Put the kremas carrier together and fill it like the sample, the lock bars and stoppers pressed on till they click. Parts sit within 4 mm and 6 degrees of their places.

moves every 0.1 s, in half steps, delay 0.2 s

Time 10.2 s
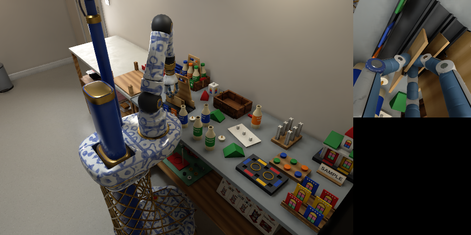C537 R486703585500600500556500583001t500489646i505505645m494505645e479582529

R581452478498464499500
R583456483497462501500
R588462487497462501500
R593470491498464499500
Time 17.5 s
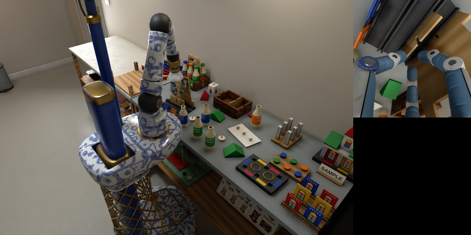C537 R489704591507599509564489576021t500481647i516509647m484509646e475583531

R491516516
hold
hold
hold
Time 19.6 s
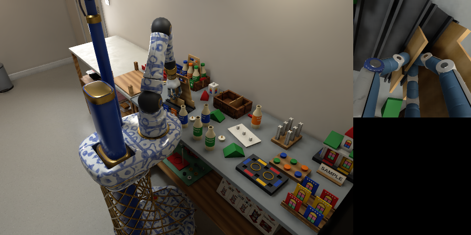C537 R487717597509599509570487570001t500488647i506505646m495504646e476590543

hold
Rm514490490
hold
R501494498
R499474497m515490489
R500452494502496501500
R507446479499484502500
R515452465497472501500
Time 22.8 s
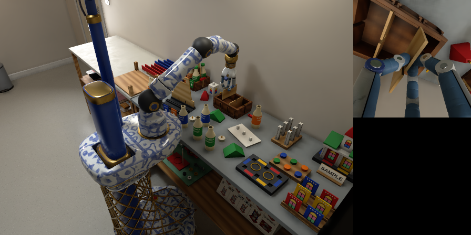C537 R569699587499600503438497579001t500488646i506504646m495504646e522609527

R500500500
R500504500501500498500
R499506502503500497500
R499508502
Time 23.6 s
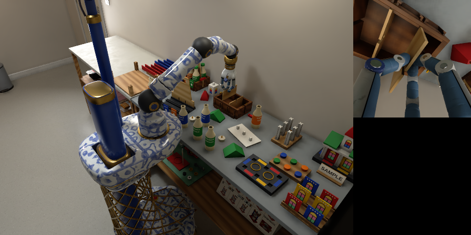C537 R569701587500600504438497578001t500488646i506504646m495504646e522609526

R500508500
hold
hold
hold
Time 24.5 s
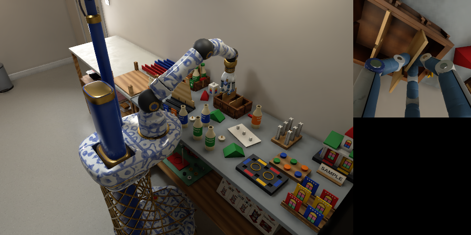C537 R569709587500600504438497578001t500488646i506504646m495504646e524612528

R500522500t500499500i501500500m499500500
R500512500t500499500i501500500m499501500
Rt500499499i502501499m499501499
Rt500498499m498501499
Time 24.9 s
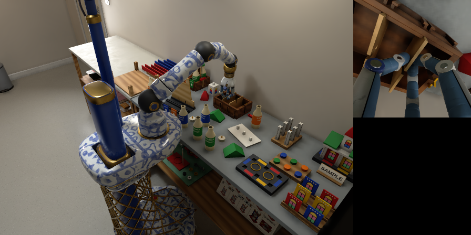C537 R569715587500600504438497578005t500486647i507505646m493505647e525615529

Rt500496500i503502500m497502500
Rt500497500
Rt500499500i504502500m496502500
Rt500501499i503501500m496501500
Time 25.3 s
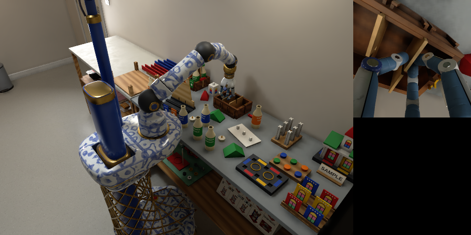C537 R569715587500600504438497578010t500483647i509506646m491507646e525615529

R500496500t500501500i503501501
R500474500t500501500
R498452499500502500500t500497500i504502500m496502500
R487448501498514499500t500495500i505502500m495503500
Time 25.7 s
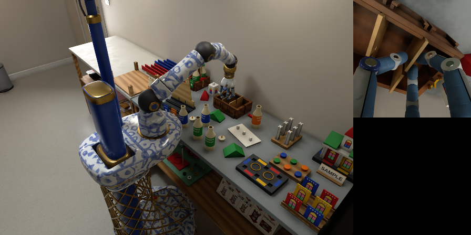C537 R569714587500600504438497578015t500484646i513508646m487508646e524614528

R474456504498528499500
R461460510500534500500
R452458510499536502500
R445458512499536502500
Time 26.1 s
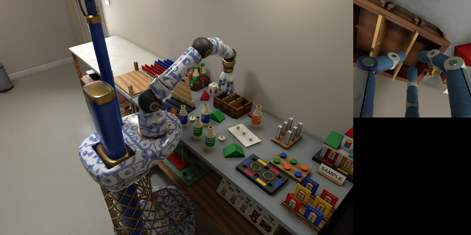C537 R564703588501600504452497588025t500479646i518510647m483510646e519606528

R442460515497534501500
R439460516497534501500
R437462515499536502500
R435460516499536502500
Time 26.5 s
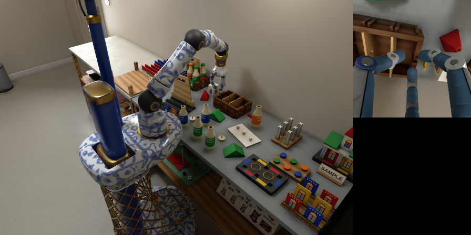C537 R553695591501600503474498597026t500479646i518510647m482511646e509598529

R435460516500534500500
R432462517500534500500
R430462516499536502500
R432462517499536502500
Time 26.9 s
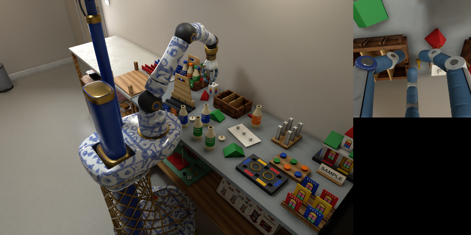C537 R539687594502600503501497600026t500479646i518510647m482511646e499590529

R435466514497534501500
R434468513499534502500
R434470513499536502500
R434474513499536502500
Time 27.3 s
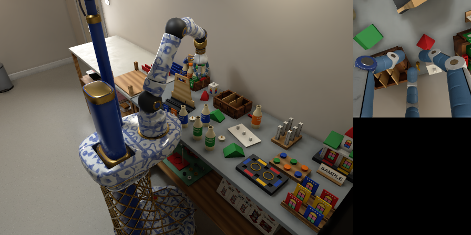C537 R524679598502600501528498596026t500479646i518510647m482511646e490586529

R436478512499536502500
R440482509499536502500
R442488508499534502500
R452496506499530502500
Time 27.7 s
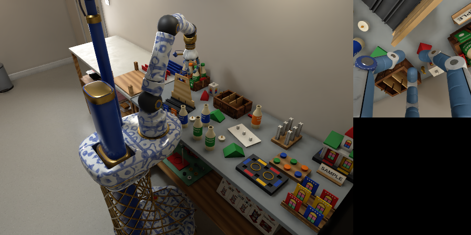C537 R508673601501600501556499583026t500479646i518510647m482511646e482583528

R465502505499526502500
R481502503
R493502501500504500500
R500500500
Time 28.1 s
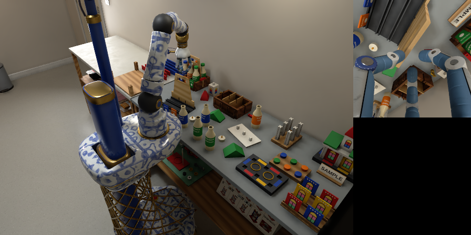C537 R500673602500600500570500572026t500479646i518510647m482511646e479582529

hold
hold
hold
R503524499502500501500
R503546499t500503500i497499500m501499500
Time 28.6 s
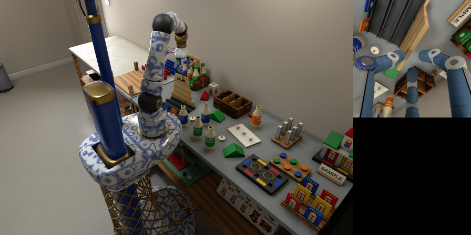C537 R500673602500600500570500571026t500479646i518510647m482511646e479582529

R503548499t500505500i496498500m503498500
R501536498i496498500
R501520498t500505500i496497500m503498500
R500506500t500505500i496497500m503498500
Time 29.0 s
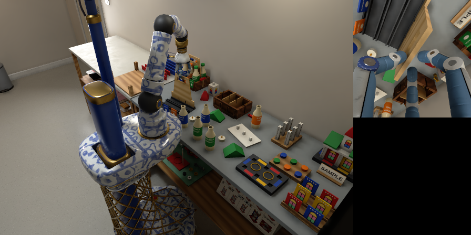C537 R500682602500600501570499571019t500483647i515509647m484509646e481584531

Rt500505500i495497500m503498500
Rt500499500i499500500m504498501
Rt500499499m504498500
Ri501500499m505497500
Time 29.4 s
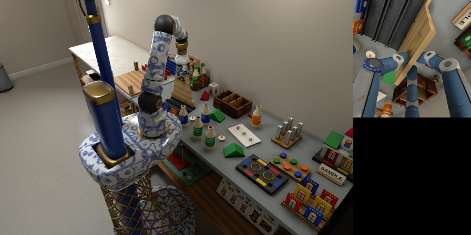C537 R500683602500600501570499571013t500486647i512508647m487508647e481584532

Rm505496500
Rm505496500
Rm506496499
Rt500504498i496497498m504497496
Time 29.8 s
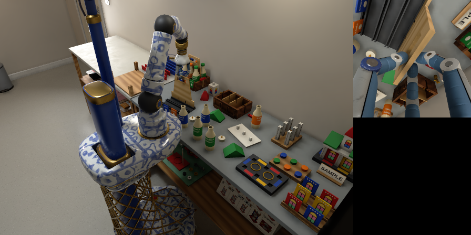C537 R500683602500600501570499571011t500484647i512507646m492506648e481584532

Rt500509496i490494495m509494493
Rt500513494i486491492m512491491
Ri489493493m510491492
Rt500512494i489493493m510490493
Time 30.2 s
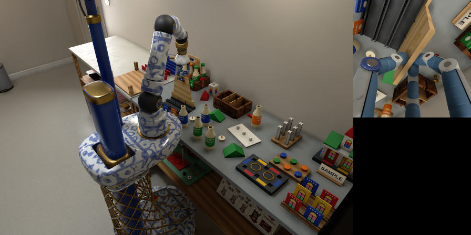C537 R500683602500600501570499571004t500486646i508505645m496505645e481584532

hold
R500494500
R500474500
R505450498
R527434492500502500500
R553428488499504502500
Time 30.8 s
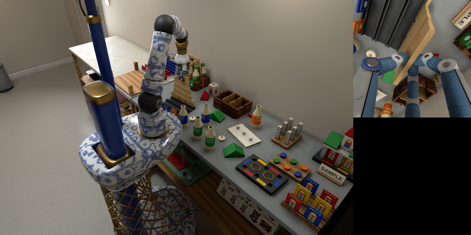C537 R500679602500600501570499571004t500486646i507505644m496504646e480583530

R572432483499506502500m509490493
R580438480
R584444477497504501500
R588448476497504501500
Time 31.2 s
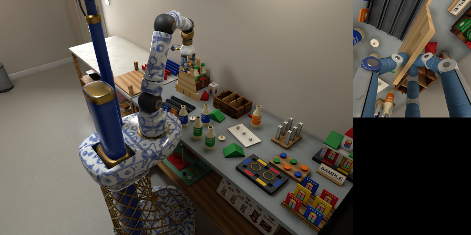C537 R512665599499600501572500569003t500485646i507505644m495504646e483582526

R590456477497504501500m508489493
R592462473497504501500
R593472474500504500500e548522505
R599484477500504500500
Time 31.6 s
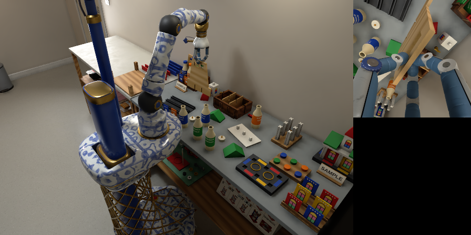C537 R532654593498600500574502567003t500485646i507505644m495504646e490585526

R600498479498504499500
R599510481498504499500
R597520482498504499500
R596528484500504500500
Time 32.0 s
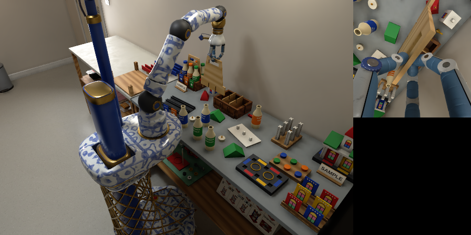C537 R553651588497600499576503565003t500485646i507505644m495504646e502593529

R585532488500504500500t501512494m507489494
R575534488498504499500
R553532492
R533528494500502500500
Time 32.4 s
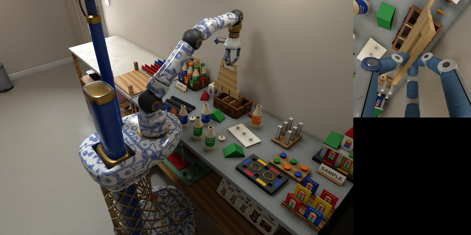C537 R573658585496600499578504563003t500485646i507505644m495504646e515607534

R517514496
hold
Rt501513493m507488493
hold
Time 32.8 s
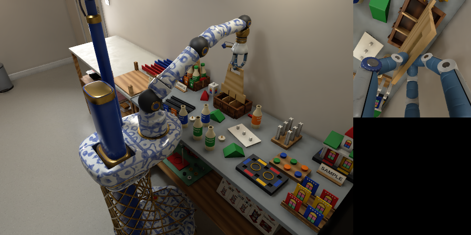C537 R580662583496600498579504562003t500485646i507505644m495504646e519612535

hold
R500500500
R500502500501496498500
R499504502500488496500
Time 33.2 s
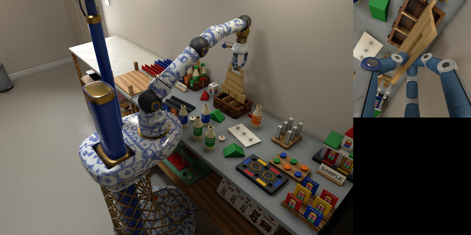C537 R579662583496600498579504562003t500485646i506505644m494503646e518612535

R499504502499488497500t501513493m506489494
R499506502
R500508500
R499506497501500498500
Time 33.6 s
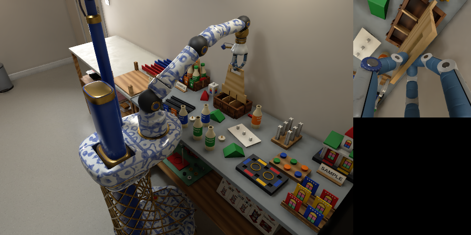C537 R580664584498600498575503567003t500485646i506505644m494503646e518611535

R499506497
R500506500t501514493i492493494m506490494
R500506500
hold
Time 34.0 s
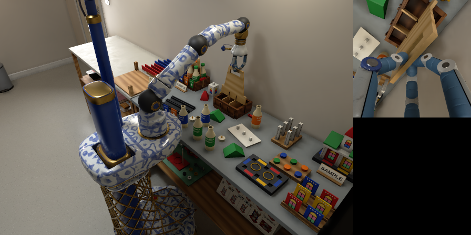C537 R580665584499600498575502567003t500485646i506505644m494503646e517609534

hold
R500498500
Rt501514493i492492494m506491495
R500498500499496502500
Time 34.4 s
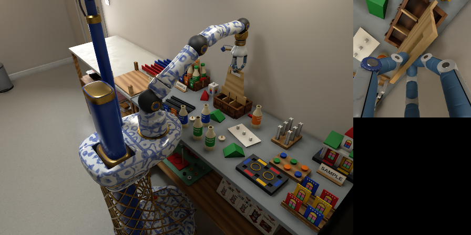C537 R580666584499600498575502567003t500485646i506505644m494503646e517609534

R499498502497492501500
R499500502497492501500
hold
hold
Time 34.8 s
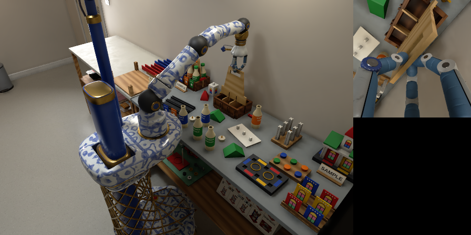C537 R580666584498600497572503569003t500485646i506504644m494503646e518611535

hold
R500500500t501514493i492491493m506492496
R501504498
R501508498
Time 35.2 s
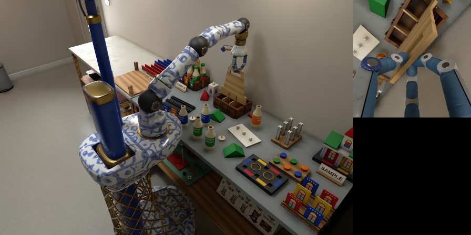C537 R579666584498600497571504570003t500485646i506504644m494503646e518611535

R501510498
R500510500
R500498500
hold
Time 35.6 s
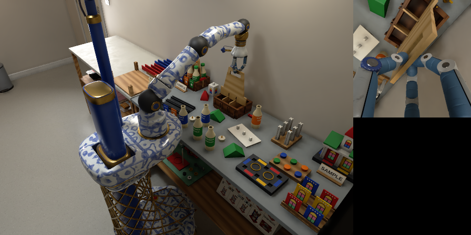C537 R580668583498600497571504570003t500485646i505504643m494503646e518611535

R499498502
hold
Rt501514493i493490494m506493496
hold
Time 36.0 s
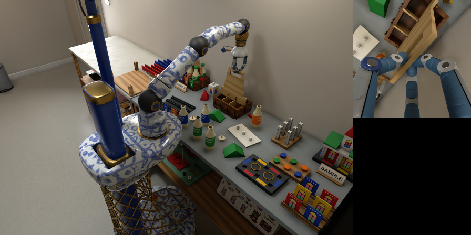C537 R580667584498600497571504570003t500485646i505504643m494503647e518611535

hold
R500490500
R498480499
R498476499
R500478500
R500486500
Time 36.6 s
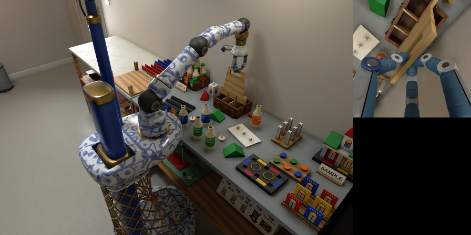C537 R580665584498600497571504570003t500485646i505504643m494503647e518611536

hold
Rt501514493i494489494m505493496
hold
hold
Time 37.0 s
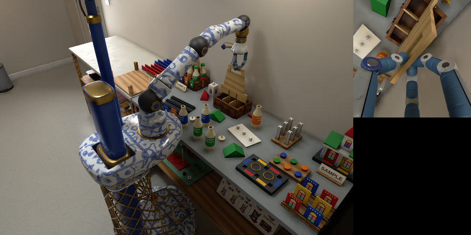C537 R580662584498600497571504570003t500485646i506504643m494503647e518612536

R500502500501502498500
R500506500500504496500
R499508497499504497500
R500508500
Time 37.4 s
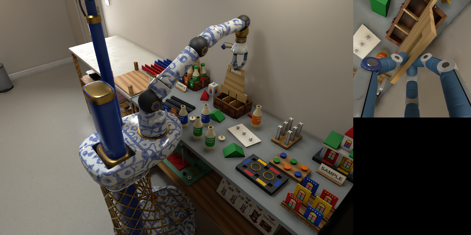C537 R580663584500600497572503569003t500485646i506504644m494503647e517611536

R500510500
R500510500
R500506500
hold
